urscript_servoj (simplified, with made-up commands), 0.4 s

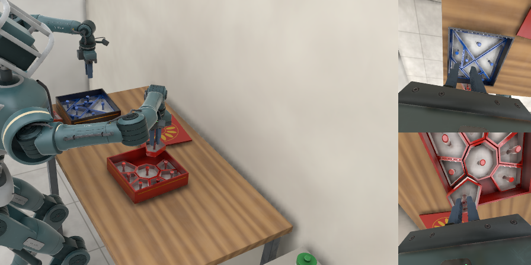R joints 109 37 -108 94 -75 82 -36, 492 -174 111, 0 0 -100, -100 1 0, 13. L joints 133 63 -124 107 -71 90 32, 419 330 176, 0 0 -100, -9 -100 0, 26. Torso joints 302. Base. Camera -184 -1435 1103, 48 69 -55, 85 -52 9
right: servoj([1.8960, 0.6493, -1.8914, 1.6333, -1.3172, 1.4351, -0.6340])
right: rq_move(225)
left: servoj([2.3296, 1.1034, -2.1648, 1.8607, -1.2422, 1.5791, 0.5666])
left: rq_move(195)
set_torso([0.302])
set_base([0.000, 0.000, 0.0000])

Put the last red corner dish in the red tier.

right: servoj([1.8787, 0.6414, -1.8956, 1.6310, -1.3290, 1.4192, -0.6318])
right: rq_move(255)
set_base([0.000, 0.000, -0.0001])
